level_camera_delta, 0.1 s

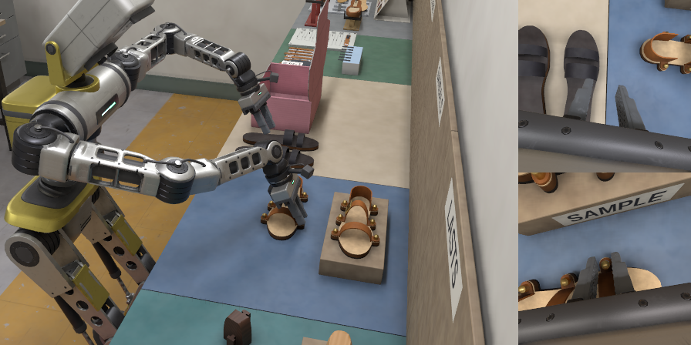R 135 930 1285, 46 88 -11, -22 0 -97, 20. L 48 829 1605, 46 87 -19, -38 0 -92, 33. Base. Camera 965, 1 53 85, 100 -2 0

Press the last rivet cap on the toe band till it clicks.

R500500500500500500506 L500500500 B500500500
